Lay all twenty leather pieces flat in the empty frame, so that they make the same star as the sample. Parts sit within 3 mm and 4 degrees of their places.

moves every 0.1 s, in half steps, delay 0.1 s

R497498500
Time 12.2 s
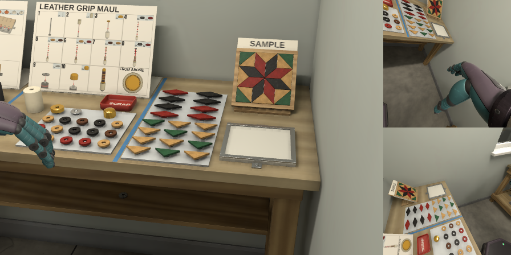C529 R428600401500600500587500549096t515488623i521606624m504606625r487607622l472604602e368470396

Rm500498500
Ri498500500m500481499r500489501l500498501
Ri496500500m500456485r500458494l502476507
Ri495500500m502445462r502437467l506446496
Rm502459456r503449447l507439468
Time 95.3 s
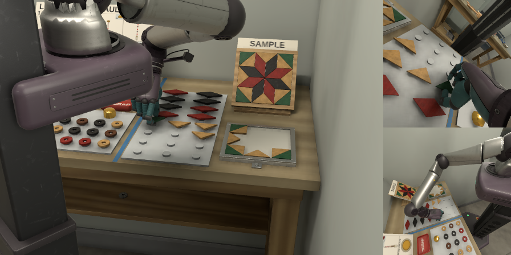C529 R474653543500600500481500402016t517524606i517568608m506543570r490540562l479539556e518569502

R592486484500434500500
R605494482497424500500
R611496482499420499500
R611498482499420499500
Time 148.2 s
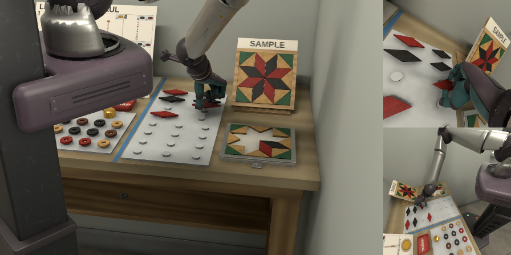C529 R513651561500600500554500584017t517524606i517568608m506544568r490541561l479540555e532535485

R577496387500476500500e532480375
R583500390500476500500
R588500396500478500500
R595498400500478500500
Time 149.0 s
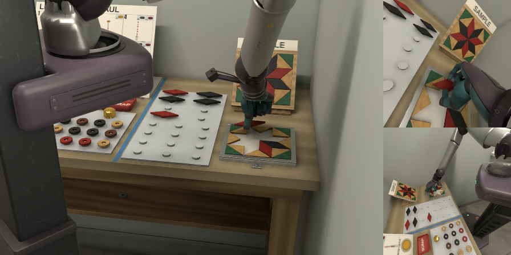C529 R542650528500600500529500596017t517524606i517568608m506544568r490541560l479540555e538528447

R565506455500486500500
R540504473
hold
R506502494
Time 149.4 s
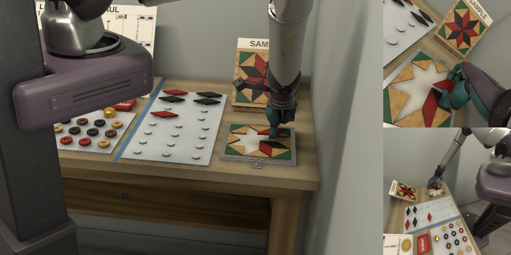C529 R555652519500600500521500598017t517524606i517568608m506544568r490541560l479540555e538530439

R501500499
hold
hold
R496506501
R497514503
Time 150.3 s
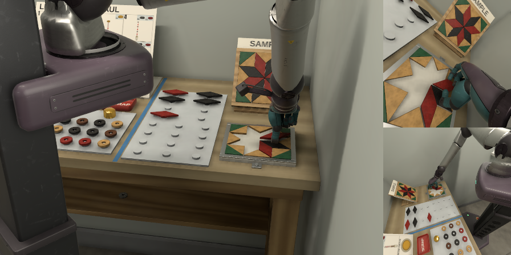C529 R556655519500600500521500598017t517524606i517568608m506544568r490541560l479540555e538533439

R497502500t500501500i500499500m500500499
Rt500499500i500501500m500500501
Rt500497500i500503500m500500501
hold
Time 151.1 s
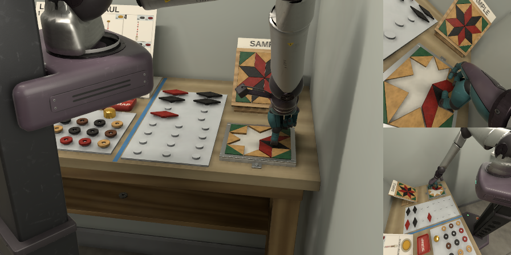C529 R555655519500600500521500598021t517521607i517572608m506544570r490541562l479540556e539534439

R496500490m500500502r500500502
hold
R499500501
R500500508
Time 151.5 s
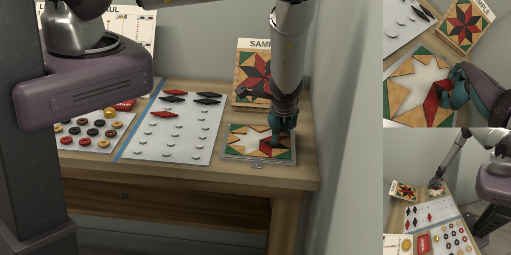C529 R555656518500600500521500598021t517521607i517572608m506544574r490541565l478539559e538534437

R501500513
R503498514
R501498510
hold
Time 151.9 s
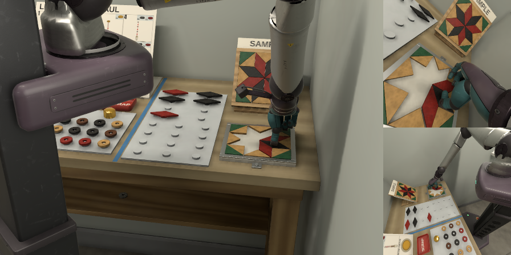C529 R555656519500600500521500598021t517521607i517572608m506544574r490541566l478539559e539535439

hold
hold
R497486500
R493476501
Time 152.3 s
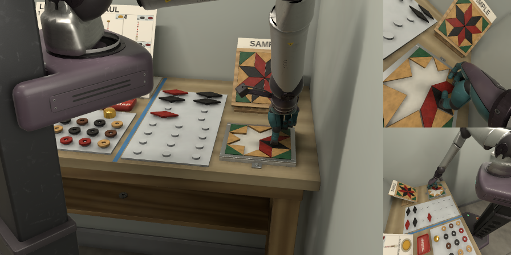C529 R556656520500600500521500598021t517521607i517572608m506544574r490541566l478539559e539534440

R470470506500502500500
R440472516499506501500
R406480532499510501500
R383490546500514500500e502490545
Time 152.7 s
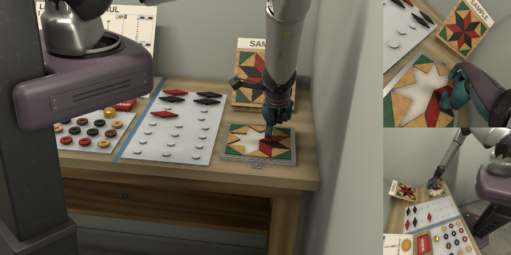C529 R550651522500600500523500597021t517521607i517572608m506544574r490541566l478539559e538530441

R376496555500516500500e503506558
R379498561500516500500e503514569
R393500567500516500500e501516582
R404500576500516500500e497520595
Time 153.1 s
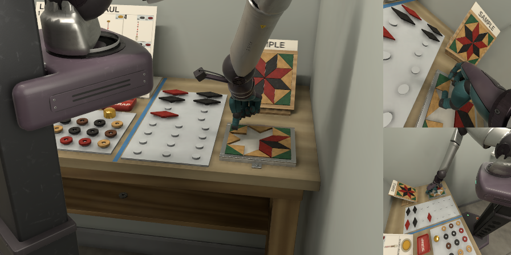C529 R530650531500600500531500595021t517521607i517572608m506544574r490541566l478539559e539529450

R416500583500518500500e491522603
R427498589500518500500e485520606
R441498595499518499500e478516610
R454498602500516500500
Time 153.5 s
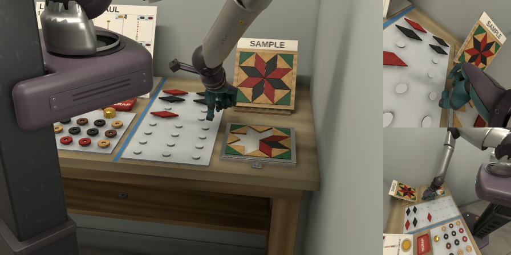C529 R516651546500600500541500591021t517521607i517572608m506544574r490541566l478539559e538532466

R465500611500516500500
R478498618500516500500e458512607
R492496624501516499500
R503496627501516499500
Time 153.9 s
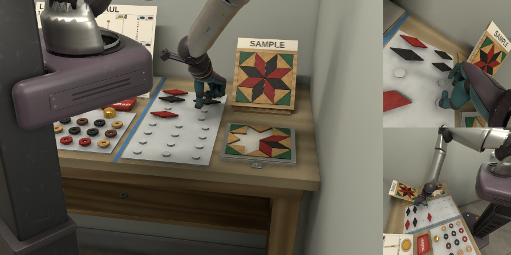C529 R511651565499600500550501587021t517521607i517572608m506544574r490541566l478539559e532535485

R513498626501516499500
R519500621500514500500e447524581
R519500595500512500500e456522561
R517500567
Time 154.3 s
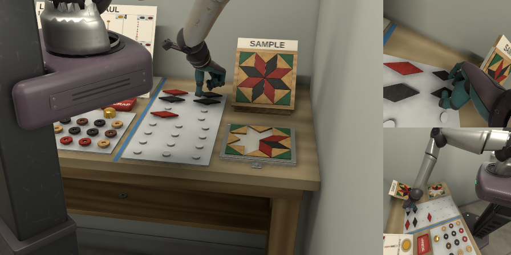C529 R513651587500600499557501582021t517521607i517572608m506544574r490541566l478539559e523537501

R511498537501504499500
hold
hold
hold
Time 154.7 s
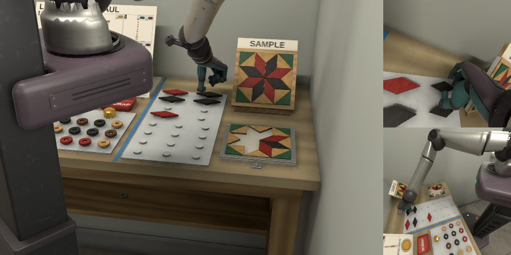C529 R515651593500600499559501581021t517521607i517572608m506544574r490541566l478539559e519539507

hold
hold
hold
R503498494
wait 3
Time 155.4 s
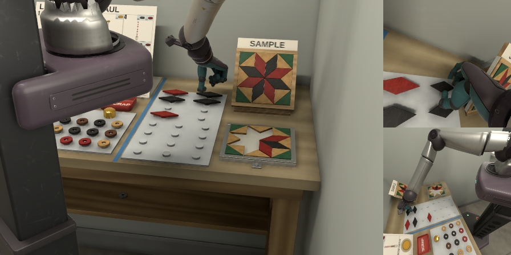C529 R515651593500600500559500580021t517521607i517572608m506544574r490541566l478539559e519539506

hold
R499510496501502501500
R499520496
R499526496
R500522497501502499500
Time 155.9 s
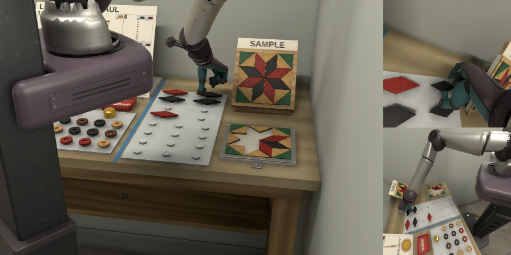C529 R515653593500600500560500580021t517521607i517572608m506544574r490541566l478539559e519540506

R500516497
Rt500505500i500495500
hold
Ri500495500
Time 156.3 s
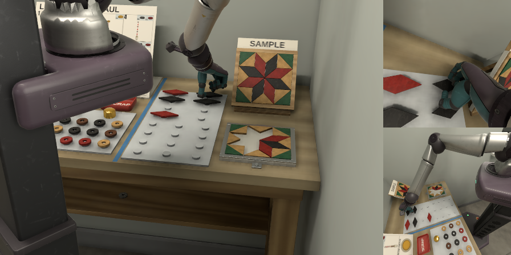C529 R515656593500600500561500580020t517522607i517571608m506544574r490541566l478539559e518543507

Rt500501500i500499500
Rt500500499i501497499
Rm500500497r500500497l501500498
Rt500502499i501496499
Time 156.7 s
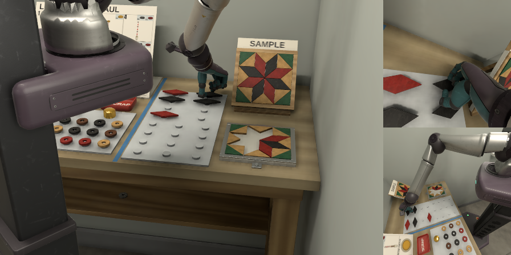C529 R515656593500600500561500580017t517524607i517568608m506544574r490541566l478539559e518543507

R500488497m500500497l501500497
R499476493500502500500m500500497r500500497
R492466472500514500500m500500497l500501498
R484464446500528500500m500500497e517474478
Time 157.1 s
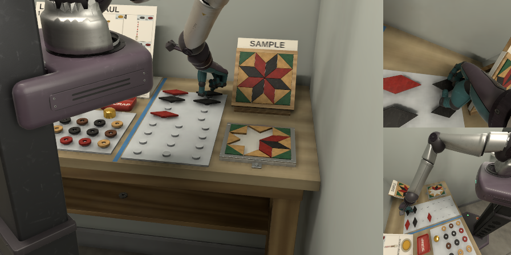C529 R515654593500600500561500579016t517524607i518568608m506544569r491541562l479539556e518542507

R478476413500546500500r499501498l500501499
R477486389500562500500
R483494378500570500500
R490498377500574500500
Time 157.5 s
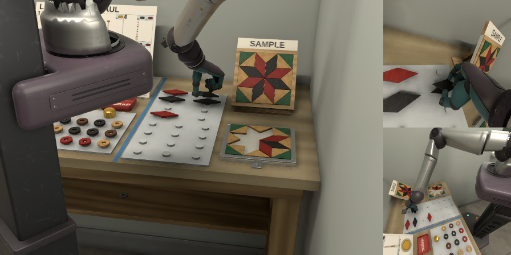C529 R512650578500600501581500559016t517524607i518568608m506544567r490541560l479540555e522538503

R502498381499576501500
R512500386499576501500e519514474
R523500392497576500500e523516467
R533500396497576500500
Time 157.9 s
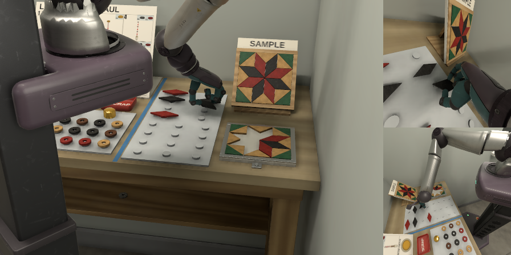C529 R512650559500600501598500519016t517524607i518568608m506544567r490541560l479540555e525538499

R546500403499576501500
R556500408499576501500
R568500415499576501500
R578500422500576500500e527516447
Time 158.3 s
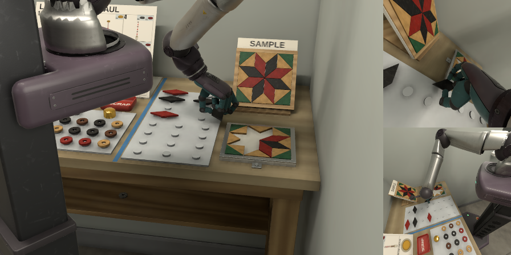C529 R520650543499600501597501475016t517524607i518568608m506544567r490541560l479540555e529541492

R589500428500576500500e525518445
R599500433499576499500e524518444
R604500441499570501500
R600504451500564500500
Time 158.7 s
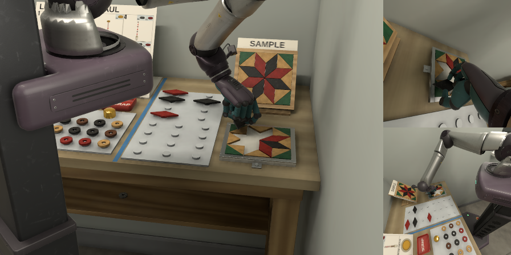C529 R536651531500600501576501436016t517524607i518568608m506544567r490541560l479540555e533543482

R583504465500550500500
R560506476500534500500
R534504487500520500500
R514502492
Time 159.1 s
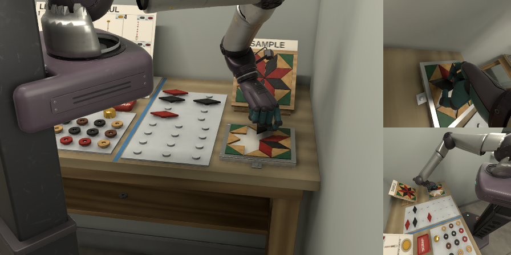C529 R549652526500600501556501417016t517524607i518568608m506544567r490541560l479540555e535546477

hold
hold
hold
R500508500500498500500
R500516500
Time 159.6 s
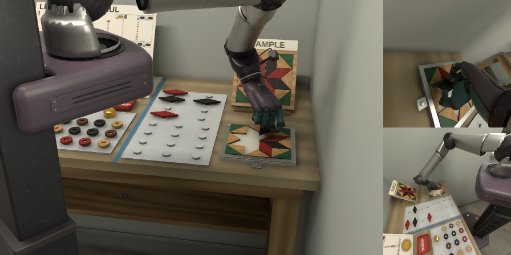C529 R551652525500600501553501415016t517524607i518568608m506544567r490541560l479540555e535547477

R500518500
R499516499
R497510500
R499506499t501502499i500497499
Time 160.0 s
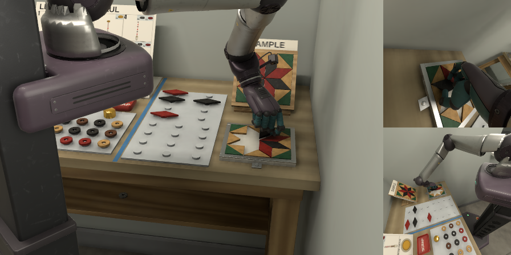C529 R551655525500600501554501416016t517524607i518568608m506544567r490541560l479540555e535549477

Rt500501500i500499500
Rt500499500i500501500
Rt499496501i500503500
R499498499t499496500i500504500
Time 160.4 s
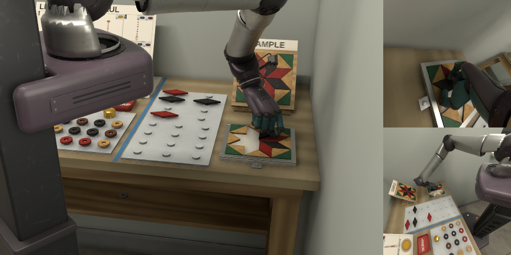C529 R551655525500600501554501416017t517524607i517568608m506544567r490541560l479540555e535549478

Rt499498500m500500502r500500502l500500502
Rt500500499m500500505r500498503
Ri499500499m500500505r500498503
Rm500500504r500499503l500500502
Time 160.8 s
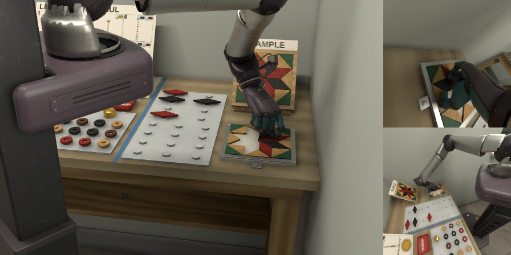C529 R551655525500600501554501416022t517521607i517572608m506544571r490540562l478540556e535549478

R503500494
R504500490m500500502r500500502
R504500490r500500502
Rl501499501
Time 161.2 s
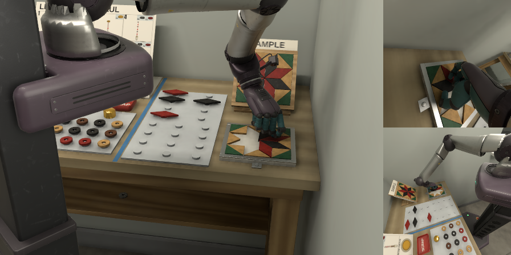C529 R551656525500600501554501416021t517521606i517572608m506544574r490540565l478540558e535549477

R497498500r500501501
R493498507
R491498511
R490498513
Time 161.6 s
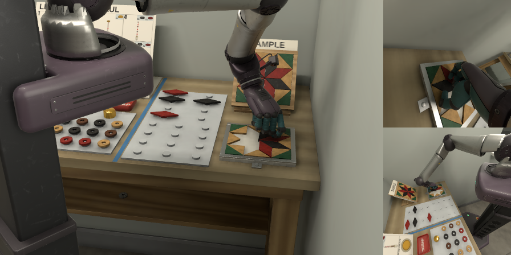C529 R551656525500600501554501416021t517521606i517572608m506544574r490540566l479539559e535549477

hold
hold
hold
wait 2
R499488499
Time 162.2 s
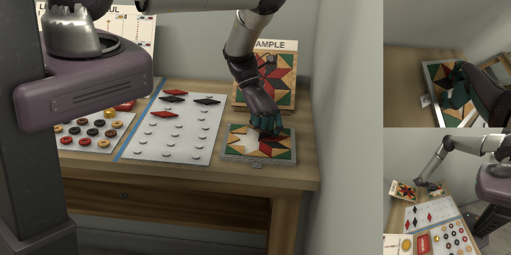C529 R550655527500600501554501416021t517521606i517572608m506544574r490540566l479539559e535549479

R494476500500496500500i500501500
R479470512500486500500
R456472526500470500500
R428482547500452500500
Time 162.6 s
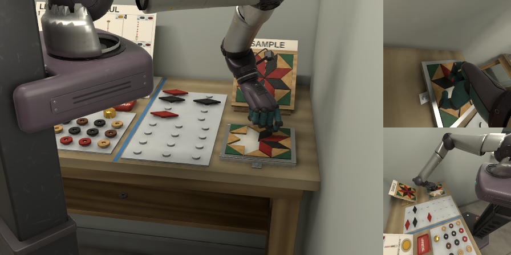C529 R548652528500600501558501418022t517521606i517572608m506544574r490540566l479539559e535547479

R410490562500436500500e482484548
R398498573500428500500e476490556
R397498580500424500500e472490560
R399498583500424500500e468494564
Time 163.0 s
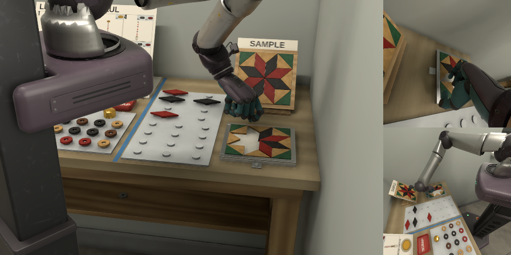C529 R533651538499600500583501445022t517521606i517573608m506544574r490540566l479539559e532544485

R402498586500424500500
R408498589501422499500
R410500592501422499500
R415500593501422499500
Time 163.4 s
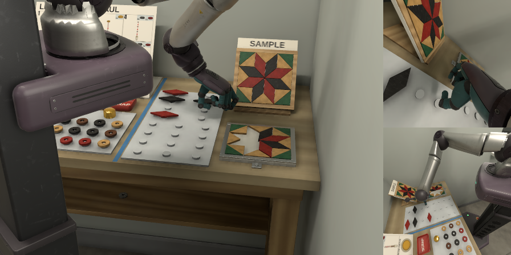C529 R517650554500600500599500487022t517521606i517573608m506544574r490540566l479539559e526542496

R417498596500424500500e462496550
R422496600500424500500e464502546
R426496605501424501500
R428498607503422500500
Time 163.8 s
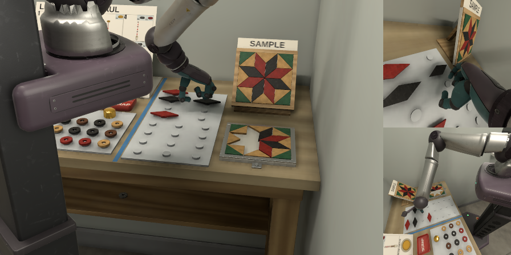C529 R503650571500600499595500532022t517521606i517573608m506544574r490540566l479539559e519541506

R434500608503424500500
R440500605503428500500e467506532
R449498597503436500500e470508529
R462500576503450500500e477514522
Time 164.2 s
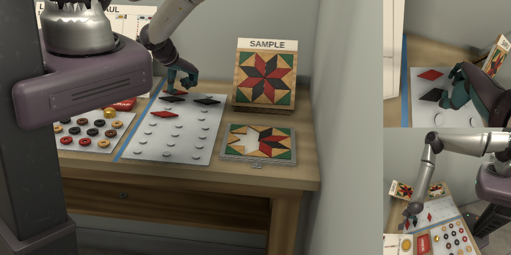C529 R492651589500600499572500569022t517521606i517573608m506544574r490540566l479539559e513541513

R475498555503464500500
R488500528501480501500
hold
hold
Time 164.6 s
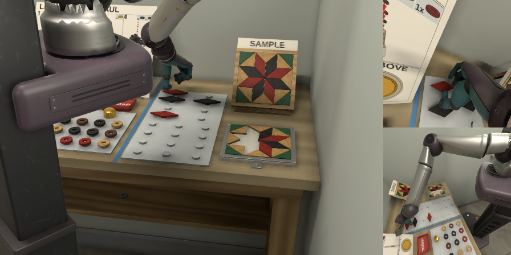C529 R488651598500600500557500582022t517521606i517573608m506544574r490540566l479539559e510542516

hold
hold
R500510497
R502522496
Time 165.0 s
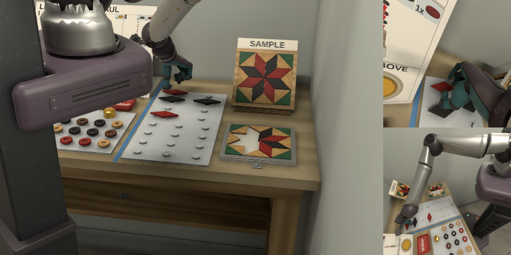C529 R488651599500600500556500583022t517521606i517573608m506544574r490540566l479539559e510542516

R502528496
R502522496
R500514497
R499508496
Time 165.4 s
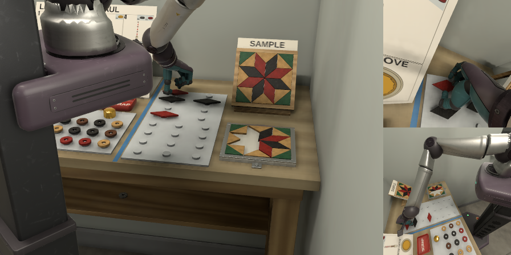C529 R488656598500600500556500583022t517521606i517573608m506544574r490540566l479539559e509545516

R500502497
hold
hold
Rt500505500i500495500
hold
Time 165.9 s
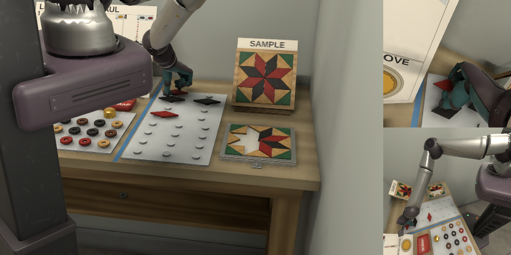C529 R488656598500600500556500583022t517521606i517572608m506544574r490540566l479539559e509546516

Ri500495500
Rt500499500i500499500
Rt500500499i500498499m500500499r500500499
Rm500500497r500500497l500500498
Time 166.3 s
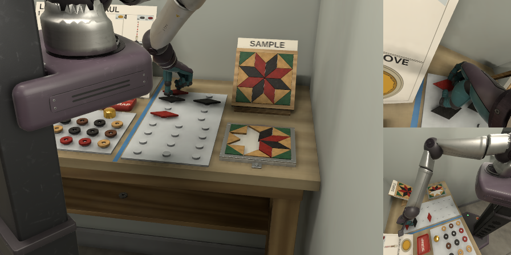C529 R488656598500600500556500583017t517524607i517569608m506544574r490540566l479539559e509546516

R500492497t500502499i500497499
R500480497m500500497r500500497l500500497
R505470487501504499500t500503499m500500497r500500497
R516466468501512499500m500500497l500501498
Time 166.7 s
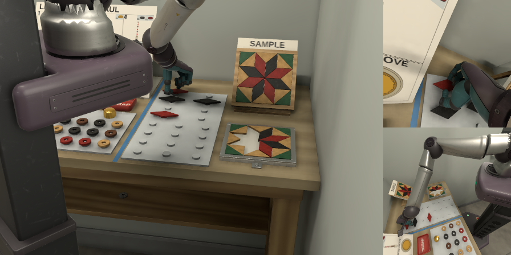C529 R488655598500600500556500583016t517524606i517568608m506544571r490540563l479539556e509545516

R532472444500524500500t500502499m500500497r500501498l500501498e533474468
R548480420500534500500i501496499e539484463
R559492405500540500500e543490456
R564496399500544500500e542492454
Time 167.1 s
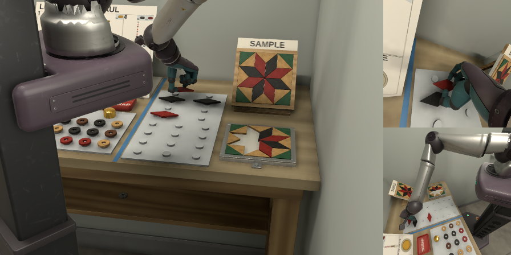C529 R494651589500600501568499574016t517525606i517568608m506544567r490541560l478540554e514541512

R567498397500546500500e541492453
R569498398500546500500e539494451
R570498397500546500500e538492450
R571500398499546501500e538492444
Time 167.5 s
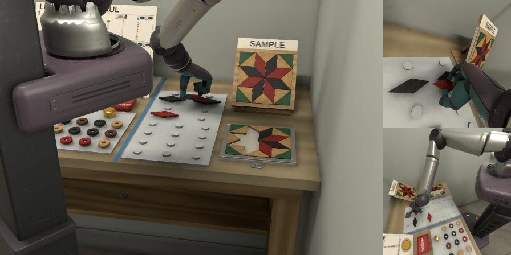C529 R505650572500600501585499553016t517525606i517568608m506544567r490541560l478540554e521539504

R573500400499546501500e537494443
R574500401497546500500e535496441
R576496403499546499500
R576498403499546499500
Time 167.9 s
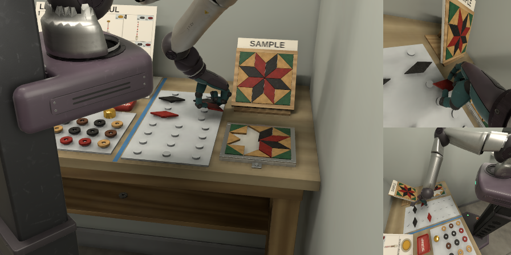C529 R518650555500600500596500528016t517525606i517568608m506544567r490541560l478540554e528538494

R577498404500548500500
R577500404500548500500e527496438
R577500407500544500500e524498438
R573504414500542500500e521502441
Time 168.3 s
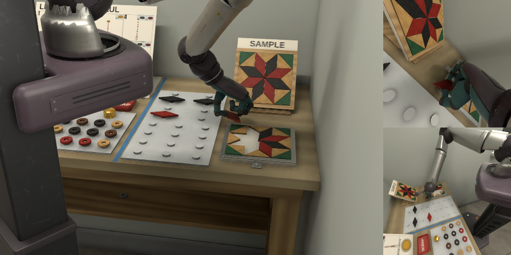C529 R531650539500600501600500501016t517525606i517568608m506544567r490541560l478540554e533536483

R562506429500534500500e517504451
R546508447499526499500e511506468
R529506467499516499500e508506479
Re503506492
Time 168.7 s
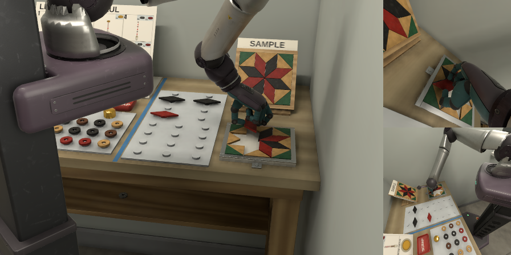C529 R541652528501600500598500482016t517525606i517568608m506544567r490541560l478540554e536536474

hold
R500500497
hold
hold
R499506499
